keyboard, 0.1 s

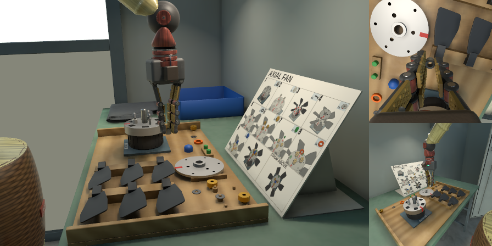R -53 245 831, 0 100 -1, -90 -1 -44, 14. Base. Camera 387, -1 28 96, 100 3 0

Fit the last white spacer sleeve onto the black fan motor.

> a9 r5 w21 x3
